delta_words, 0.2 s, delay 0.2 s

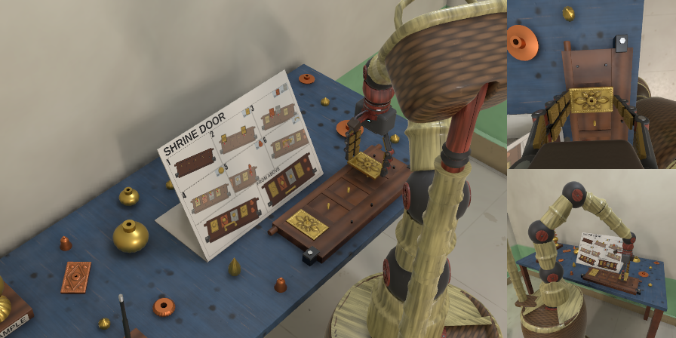R 301 1351 1462, 0 100 -1, 72 -1 -70, 89. Base. Camera 1422, 0 69 73, 100 -1 0

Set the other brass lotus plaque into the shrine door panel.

R down 2 tipaway 0 close 10 B500500500
